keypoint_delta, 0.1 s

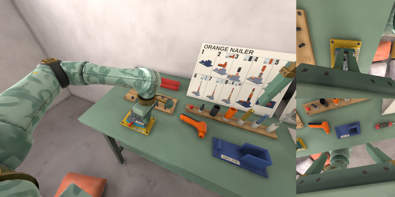R 321 170 154, 0 100 -1, 92 -1 -40, 110. L -6 402 288, -1 100 0, -54 0 -84, 12. Base. Head 24 43. Camera 449, 0 69 73, 100 0 0

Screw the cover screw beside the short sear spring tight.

R500500500 L500500503514499494487499504 B500500500
